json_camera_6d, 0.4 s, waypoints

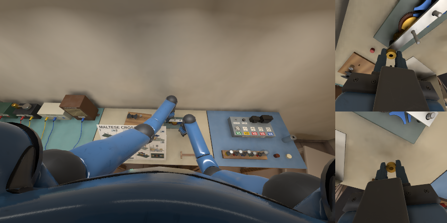R 127 166 919, 0 51 86, 83 -48 29, 24. L -9 60 974, -16 58 80, 48 76 -45, 25. Base. Camera 941, 0 -51 -86
{"right": {"position": [0.127, 0.166, 0.919], "rotation": [-0.561, -0.714, 0.419, 0.828, -0.482, 0.288], "gripper": 0.024}, "left": {"position": [-0.009, 0.060, 0.974], "rotation": [0.866, -0.312, 0.391, 0.476, 0.756, -0.450], "gripper": 0.025}, "base": [0.000, 0.000, 0.000]}

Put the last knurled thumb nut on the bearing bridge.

{"right": {"position": [0.141, 0.080, 0.937], "rotation": [-0.362, -0.803, 0.474, 0.932, -0.309, 0.188], "gripper": 0.000}, "left": {"position": [-0.010, 0.061, 0.975], "rotation": [0.866, -0.312, 0.391, 0.476, 0.755, -0.451], "gripper": 0.000}, "base": [0.000, 0.000, 0.000]}
